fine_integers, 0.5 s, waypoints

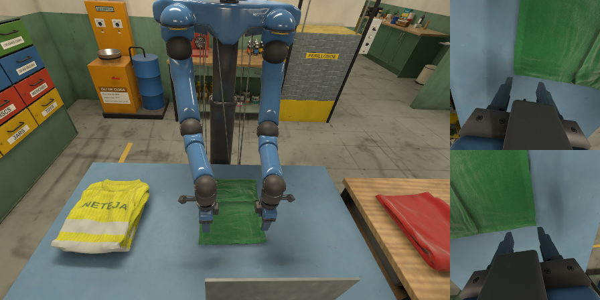R 635 -87 920, -1 0 -100, 100 0 -1, 52. L 630 145 918, -1 0 -100, -100 0 1, 52. Base. Camera 1091 -67 1690, -76 6 -65, 4 100 5
63540,-8704,92043,-22193,-22203,86,5180,63033,14545,91800,22180,-22181,-66,5214,0,0,0

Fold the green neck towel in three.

63527,-8780,85036,-22163,-22223,93,5180,63052,14570,84899,22185,-22186,-54,5214,-1,-1,1
